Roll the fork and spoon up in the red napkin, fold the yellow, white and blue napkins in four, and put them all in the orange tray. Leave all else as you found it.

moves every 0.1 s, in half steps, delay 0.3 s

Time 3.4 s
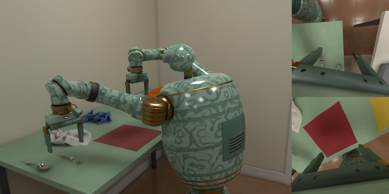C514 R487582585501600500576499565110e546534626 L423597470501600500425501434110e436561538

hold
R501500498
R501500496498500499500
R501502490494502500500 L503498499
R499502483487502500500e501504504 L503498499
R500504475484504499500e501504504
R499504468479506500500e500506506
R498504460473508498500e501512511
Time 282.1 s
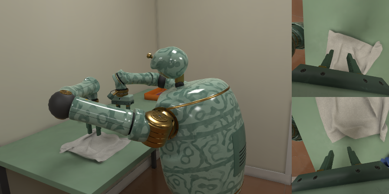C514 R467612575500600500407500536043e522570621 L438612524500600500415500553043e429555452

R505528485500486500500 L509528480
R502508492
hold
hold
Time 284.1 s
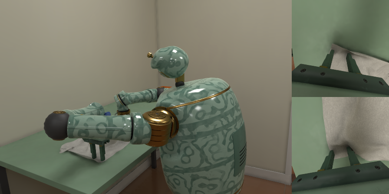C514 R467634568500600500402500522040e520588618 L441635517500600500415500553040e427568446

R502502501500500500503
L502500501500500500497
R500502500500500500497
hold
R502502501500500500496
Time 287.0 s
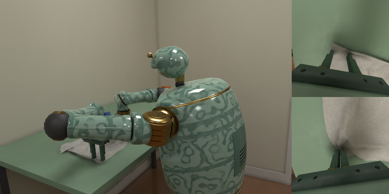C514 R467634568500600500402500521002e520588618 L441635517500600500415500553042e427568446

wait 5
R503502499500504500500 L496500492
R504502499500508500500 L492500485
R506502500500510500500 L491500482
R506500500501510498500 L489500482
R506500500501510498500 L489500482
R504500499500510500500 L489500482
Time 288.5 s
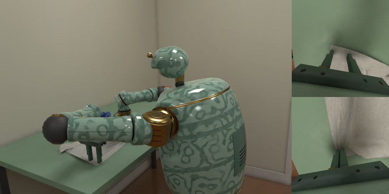C514 R469634568500600500405500532002e520587619 L437635511500600500415500553042e428569439

R506496500500510500500 L490500480
R506496500502508501500 L491500482
hold
R500500500500502500500
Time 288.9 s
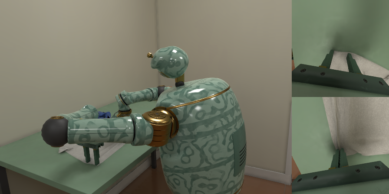C514 R469634568500600499408500538002e521586619 L435635508500600500415500553042e428569435

R500500500 L500498500
hold
hold
hold
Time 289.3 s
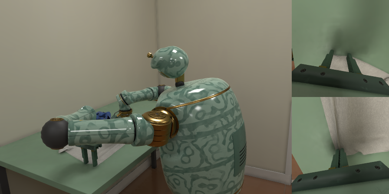C514 R470634568500600500409500541002e521585620 L434635506500600500415500553042e429569434

L497468501
L492438506500500500503
L479434519501500503500
L465450531503500505503
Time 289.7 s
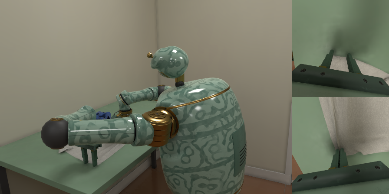C514 R470634568500600500409500541002e521585620 L434634506500600500415500553042e429568434

L450464545505500506500
L438468556504500508503
L434476563504500508500
L433484567506500508500e493492563
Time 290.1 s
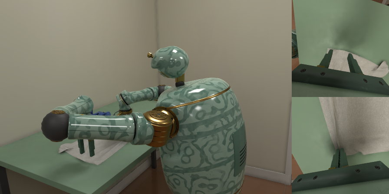C514 R470634568500600500409500541002e521585620 L428622511498600501415497553048e429563438

L435494566506500508500e494502559
L440498563506500508500e495506561
L442502566506500508500
L440504571505500510500
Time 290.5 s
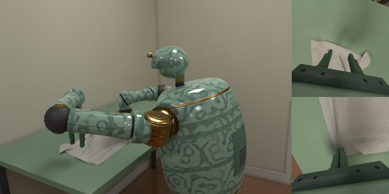C514 R470634568500600500409500541002e521585620 L413618526493600505416491553051e427562451

L439504573505500510500
L445506569506500508500
L465504544
hold
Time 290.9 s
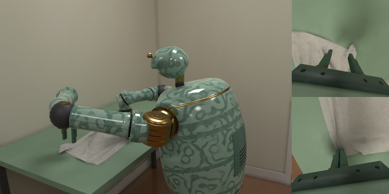C514 R470634568500600500409500541002e521585620 L402618539488599507416486553051e427564466

L497500501
hold
hold
hold
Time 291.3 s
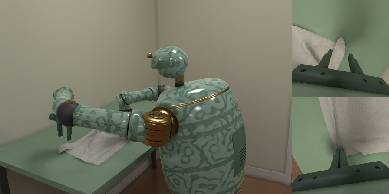C514 R470634568500600500409500541002e521585620 L396619546486599509417483553051e428566473

L491512489497500497500
L481526479493500489500
L477534478492500487500
L481532481492500487497
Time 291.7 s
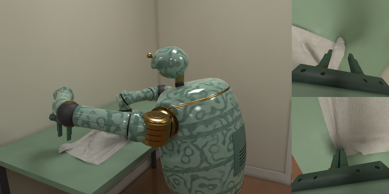C514 R470634568500600500409500541002e521585620 L395619546486599509417483553051e428567473

L490528486492500487500
L495526490493500489500
L497530495496500492500
L499530497499500497500
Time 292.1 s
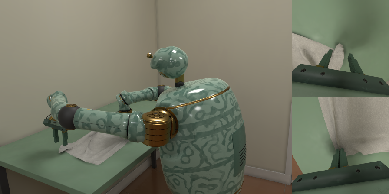C514 R470634568500600500409500541002e521585620 L391627542497600502415496553048e429571477

L501526498
L500518500
hold
L502502501
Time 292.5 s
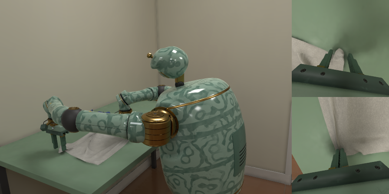C514 R470634568500600500409500541002e521585620 L390633541500600500416500554048e429575479

hold
L501498498500500500491
hold
hold
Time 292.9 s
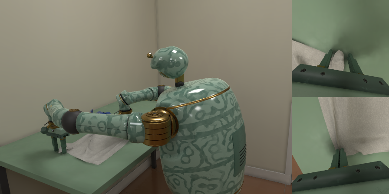C514 R470634568500600500409500541002e521585620 L390634541500600500415500553048e429576480

hold
L503500499500500500490
hold
hold
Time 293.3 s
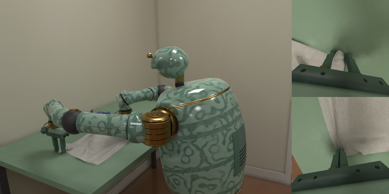C514 R470634568500600500409500541002e521585620 L390634541500600500415500553029e429576480

L500498500
L500498500500500500490
hold
hold
hold
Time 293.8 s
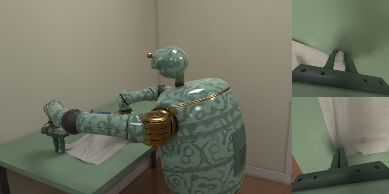C514 R470634568500600500409500541002e521585620 L390635541500600500415500553019e429576480

L503498499500500500491
hold
hold
L500498500
L500498500499500502495
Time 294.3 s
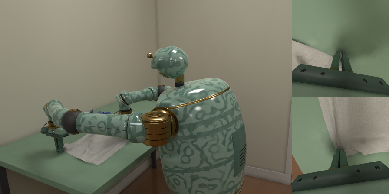C514 R470634568500600500409500541002e521585620 L390635541500600500415500553009e429576480

hold
L503498499500500500500
hold
L500500500
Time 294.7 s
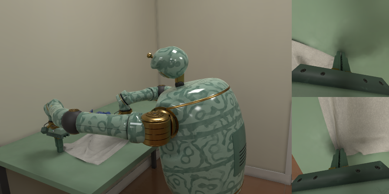C514 R470634568500600500409500541002e521585620 L390634541500600500415500553002e429576480

L500500500
hold
hold
hold
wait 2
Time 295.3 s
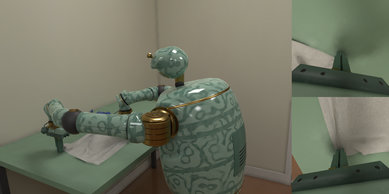C514 R470634568500600500409500541002e521585620 L390635541500600500415500553002e429576480

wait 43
R505496497500502500500 L499484497501510503500
R510494495500506500500 L495472496503520505500
R514492494500508500500 L494468494503524505500
R514494494500506500500 L494472494503524505500
R515496492500506500500 L494474494504524508500
R516496490500506500500 L494480492502522507500
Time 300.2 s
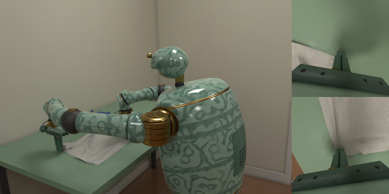C514 R471633568500600500410500543002e521584620 L390631541498600501421498561002e429574478

R516494490500506500500 L494486492501522504500e498490485
R517496493500506500500 L494490492501524504500
R518498491500506500500 L496492492501524504500
R518496489500506500500 L495492490501524504500
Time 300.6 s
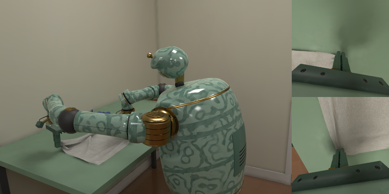C514 R475632566500600500412500548002e522583621 L388626539494600504434493575002e428572474

R518496489500506500500 L493492487501524504500
R518498489500506500500 L495494488501522504500
R520498490500506500500 L495494488501522504500
R520498490500506500500 L495496488499524504500
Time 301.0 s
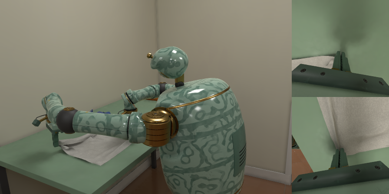C514 R478632564500600500414500551002e523581621 L386625537492600505447491584002e427572471

R521498488500506500500 L495496488499524504500
R521498488500506500500 L495498488501522504500
R515498492 L497498491501514504500
hold
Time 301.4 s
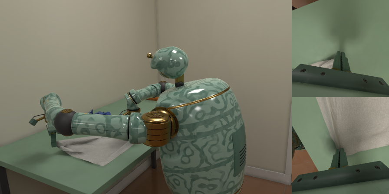C514 R482632562499600500416499555002e523580622 L385624535490599506462490592002e426573468

hold
hold
L500498500
R501498498
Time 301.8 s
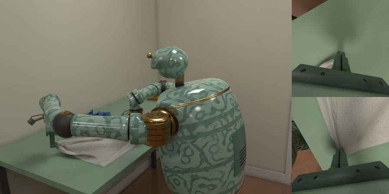C514 R484631561500600500417500557002e523579622 L385624534488599508470489595002e426574466

hold
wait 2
L502484486
L503468471
L503460463
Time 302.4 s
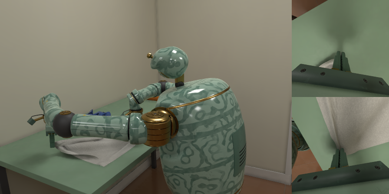C514 R484631561500600500417500556002e523579622 L384624534488599508470489595002e426574466

L506458466
L513458473
L517458478
L521456479501498498500
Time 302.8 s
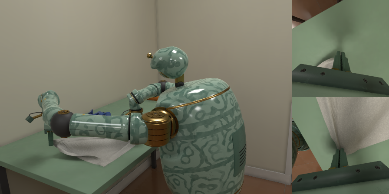C514 R484631560500600500417500556002e523579622 L385618528488599508470489595002e426570459

L524454483501494498500
L526454483501492498500
L529452482500492500500
L529450480500492500500e509462478
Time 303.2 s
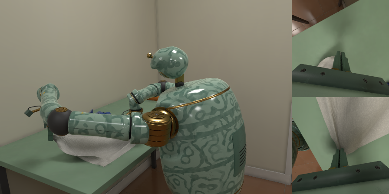C514 R484631561500600500417500556002e523579622 L389608523488599508468489594002e426565454

L531452482501494498500
L521468488501496498500
hold
hold
